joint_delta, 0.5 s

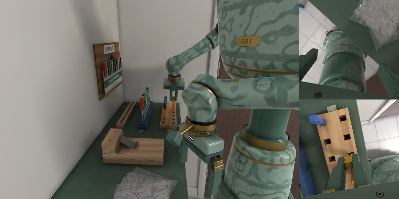R joints -44 24 19 95 41 -75 -49, 43 -508 911, -12 -21 -97, -87 49 0, 13. L joints 8 0 -46 77 35 -98 75, 284 26 914, 0 0 -100, 0 -100 0, 110. Torso joints 618. Base. Camera 535 325 1245, -36 -87 -33, -92 39 -2

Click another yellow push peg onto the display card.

R438573622628676335541487 L501499499497499502500500 B500500500
